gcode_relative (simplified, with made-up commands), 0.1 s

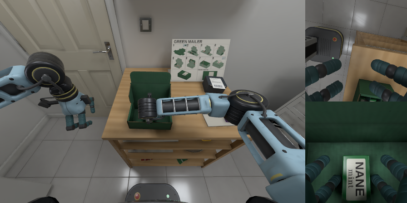R 472 16 28, 50 -2 -87, -3 -100 0, 79, tips 19 -49 132, 19 46 132, -19 33 132, -19 -34 132. L 362 259 151, 0 0 -100, 98 18 0, 38, tips 19 27 111, 19 -27 112, -19 -27 111, -19 27 112. Base. Head 0 47. Camera 132 1 504, 68 0 -73, 0 -100 0

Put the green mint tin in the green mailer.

T1 G91 G1 X0.0 Y0.0 Z0.0 A0.0 B0.0 C0.0 S97.0
T1 M100 (middle) 0.0 5.1 -1.2
T1 M100 (ring) 0.0 -5.6 -1.1
T2 G91 G1 X0.0 Y0.0 Z0.0 A0.0 B0.0 C0.0 S37.8
